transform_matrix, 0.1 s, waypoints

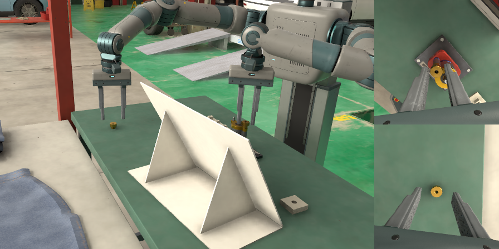R 792 -303 50, 0 0 -100, 84 -55 0, 60. L 615 143 127, 0 0 -100, 61 -79 0, 30. Camera 1553 751 564, -68 -62 -39, -69 73 5
right matrix: 0.548 0.837 -0.003 0.792 0.837 -0.548 0.000 -0.303 -0.001 -0.002 -1.000 0.050; gripper: 0.060
left matrix: 0.793 0.610 -0.004 0.615 0.610 -0.793 -0.002 0.143 -0.005 -0.001 -1.000 0.127; gripper: 0.030

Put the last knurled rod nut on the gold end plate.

right matrix: 0.548 0.836 -0.004 0.792 0.836 -0.548 0.005 -0.303 0.002 -0.006 -1.000 0.049
left matrix: 0.829 0.559 -0.001 0.615 0.559 -0.829 0.001 0.144 -0.001 -0.001 -1.000 0.127
